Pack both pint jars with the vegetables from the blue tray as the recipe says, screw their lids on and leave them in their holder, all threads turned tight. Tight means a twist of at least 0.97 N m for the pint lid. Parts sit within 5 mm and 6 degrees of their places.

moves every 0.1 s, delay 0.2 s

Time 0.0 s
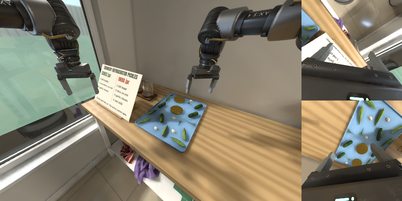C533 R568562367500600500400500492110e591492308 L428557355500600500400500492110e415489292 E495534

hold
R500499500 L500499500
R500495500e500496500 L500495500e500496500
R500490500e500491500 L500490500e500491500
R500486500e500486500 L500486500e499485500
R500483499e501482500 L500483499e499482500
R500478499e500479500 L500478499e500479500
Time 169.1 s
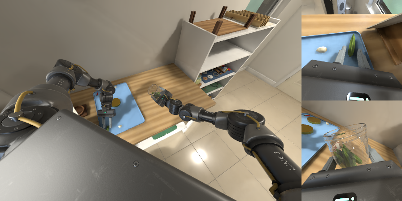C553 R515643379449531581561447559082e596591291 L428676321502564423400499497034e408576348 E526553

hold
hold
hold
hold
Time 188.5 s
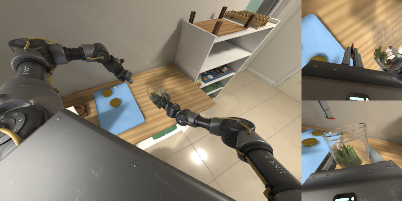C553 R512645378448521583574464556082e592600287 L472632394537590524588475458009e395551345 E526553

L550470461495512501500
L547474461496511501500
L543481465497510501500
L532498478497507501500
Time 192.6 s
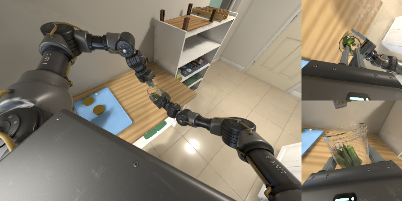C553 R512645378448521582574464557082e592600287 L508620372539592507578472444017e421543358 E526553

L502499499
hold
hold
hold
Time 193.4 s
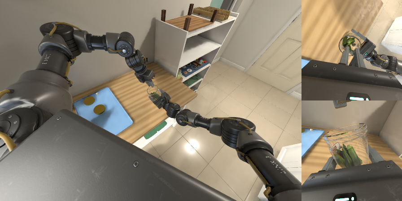C553 R512645378448522583574464556082e592600287 L507620373539592508579472445019e419544357 E526553

L438517514505478503500
L433519515505476503500
L434519516505477503500e461507479
L434519517504477504500
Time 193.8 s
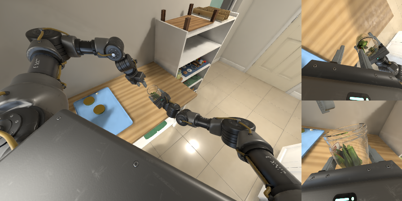C553 R512645378448521583574464556082e592600287 L489625377533592520589476462044e407547352 E526553

L435518517504476504500
L434519516504476505500
L434518516504476505500
L433518516503476505500
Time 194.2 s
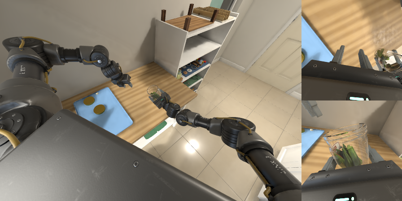C553 R512645378448521583574464556082e592600287 L461633384520592535598482493044e392550343 E526553

L434518516503476505500e487502487
L434518516502476506500e490503491
L434518517502476506500e494504494
L433519516502475506500
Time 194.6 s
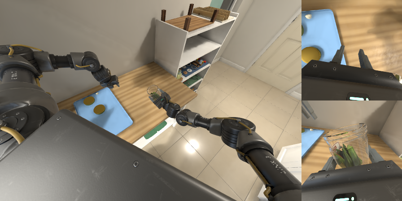C553 R512645378448522583574464556082e593600287 L434641391500591542596488526044e384553336 E526553

L433519516502475506500
L434519516501476506500
L437520516500477506500
L448526513500480505500
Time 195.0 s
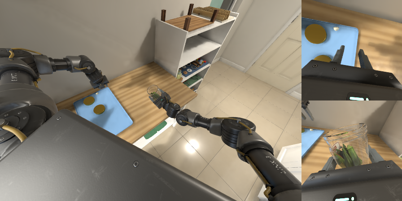C553 R512645378448522583574464556082e592600287 L406649398478589540582494557044e382555334 E526553

L463531510500486504500
L480532505500492502500
L494528502
L501517500
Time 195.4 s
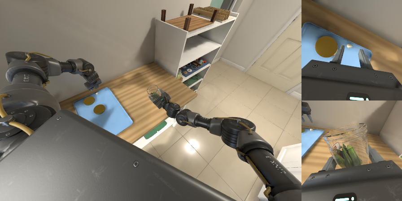C553 R512645378448522583574464556082e592600287 L384660403462587531563500578044e388561338 E526553

hold
hold
hold
L501500500
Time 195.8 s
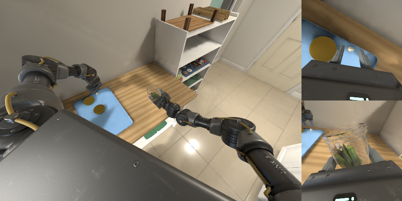C553 R512645378448522583574464556082e592600287 L382667404461587530561500579044e391565340 E526553

hold
hold
L501500500
hold
hold
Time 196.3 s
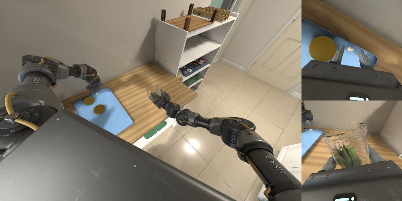C553 R512645378448522583574464556082e592600287 L383668404461587531561500579044e391565340 E526553

hold
L498509501500497501500e510504506
L495518502500495501500
L495521503
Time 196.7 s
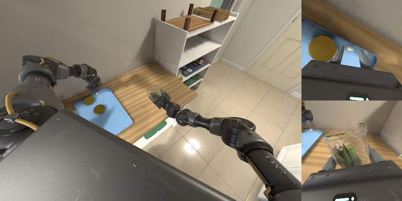C553 R512645378448521583574464556082e592600287 L383668404461587531561500579044e391565341 E526553

L496518502500498500500
L497512501
L499506500500500500479
L500501499
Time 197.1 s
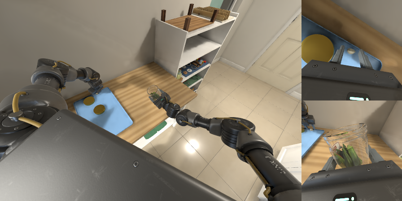C553 R512645378448522583574464556082e592600287 L381676405459587528557500582044e397571343 E526553

hold
hold
L500498500
L500483500
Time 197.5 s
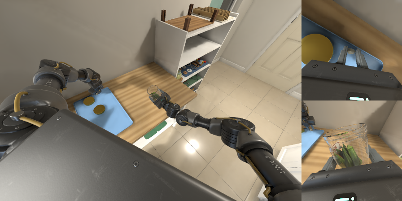C553 R512645378448521583574464556082e592600287 L380677406458586528557500582026e398572344 E526553

L503467499500501500500
L513455497500505498500
L518461495500506498500
L511479496500504499500
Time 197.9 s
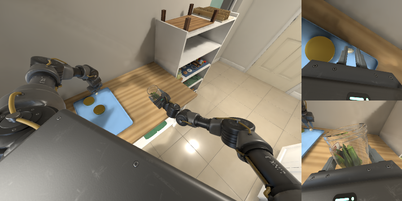C553 R512645378448522583574464556082e592600287 L382669405459587529558500581023e395568342 E526553

hold
hold
L493512500490503492515
L487520499482506484500
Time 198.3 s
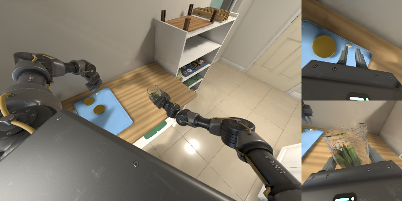C553 R512645378448521583574464556082e592600287 L385661404462587531562499578023e389562340 E526553

L488519501483508482500
L494514503489507485500
L498507503495504491500
hold
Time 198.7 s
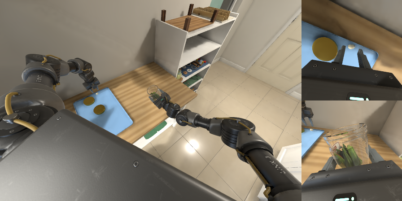C553 R512645378448522583574464556082e592600287 L382668405482597515569502573038e394565343 E526553

hold
L500499499500500500500
hold
hold
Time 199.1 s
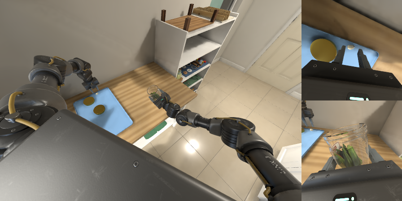C553 R512645378448521583574464556082e592600287 L381669405488598512570500571038e397568344 E526553

hold
hold
hold
hold
hold
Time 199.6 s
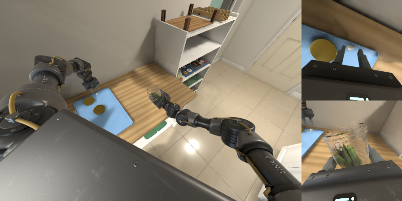C553 R512645378448522583574464556082e592600287 L381669405488599512570500571038e398568344 E526553

L500499499
L499499499
hold
R500499499 L500499499
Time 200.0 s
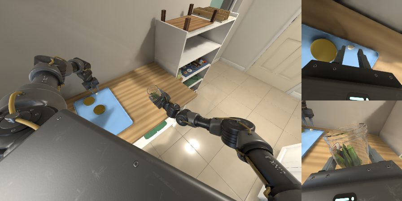C553 R512645378448522583574464556082e592600287 L381669405488599512570500571038e397568344 E526553

hold
hold
L500509499
L500518498500501500500
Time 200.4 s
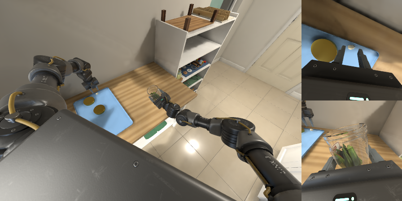C553 R512645378448521583574464556082e592600287 L381669405488599512570500571038e397568344 E526553

L500521498
L500518500
L500512500
L500506500501500500483
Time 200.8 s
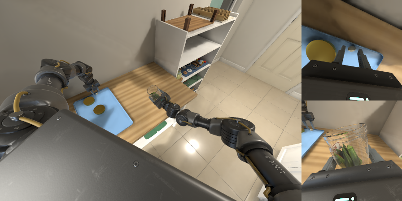C553 R512645378448522583574464556082e592600287 L381677405488599512571500571038e401574345 E526553

hold
hold
hold
L500497500
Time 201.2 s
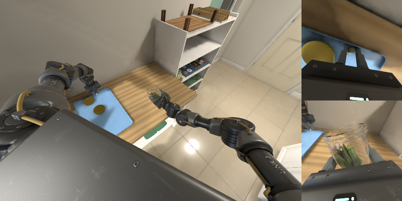C553 R512645378448521583574464556082e592600287 L381678405488598512571500571026e401575345 E526553

L501483499
L504466498500501500500
L514453495501505500500
L526451492501510499500
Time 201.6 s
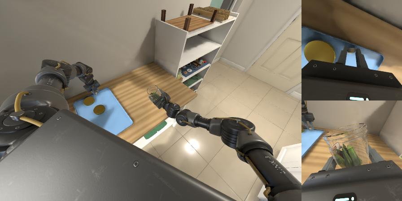C553 R512645378448522583574464556082e592600287 L381674405488598513571500570026e400573344 E526553

L544458488502516499500
L557468485503521499500
L564474483503523498500e487483490
L566476483503524497500
